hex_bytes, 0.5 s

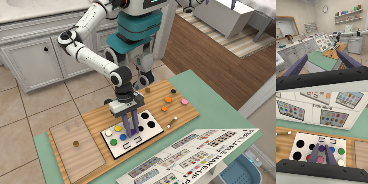R 45 664 333, 24 90 -36, -84 0 -54, 26. L 493 368 976, -28 19 -94, -96 2 29, 128. Base. Camera 706, 8 76 64, 99 -10 0

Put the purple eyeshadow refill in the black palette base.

8057FF7F1800800800B50800800800800800800000800800800
